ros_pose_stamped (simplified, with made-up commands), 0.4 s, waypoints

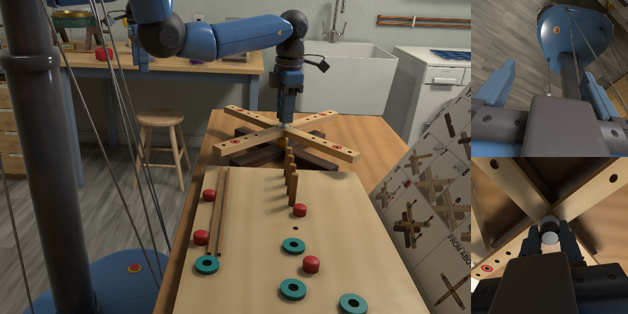R 460 -187 108, 0 0 -100, 17 99 0, 29. L 165 205 176, 0 0 -100, 0 -100 0, 94. Base. Camera -48 -1035 438, 36 83 -42, 92 -39 3
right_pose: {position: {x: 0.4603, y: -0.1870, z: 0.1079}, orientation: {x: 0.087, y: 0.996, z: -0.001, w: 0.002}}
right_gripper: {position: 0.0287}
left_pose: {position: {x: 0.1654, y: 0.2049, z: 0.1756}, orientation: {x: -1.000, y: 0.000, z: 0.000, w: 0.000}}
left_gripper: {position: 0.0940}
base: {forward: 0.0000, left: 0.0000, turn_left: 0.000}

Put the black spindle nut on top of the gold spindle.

right_pose: {position: {x: 0.4606, y: -0.1870, z: 0.1005}, orientation: {x: 0.087, y: 0.996, z: -0.001, w: 0.004}}
right_gripper: {position: 0.0000}
left_pose: {position: {x: 0.1653, y: 0.2051, z: 0.1755}, orientation: {x: -1.000, y: 0.000, z: 0.000, w: 0.000}}
base: {forward: 0.0000, left: 0.0001, turn_left: 0.000}
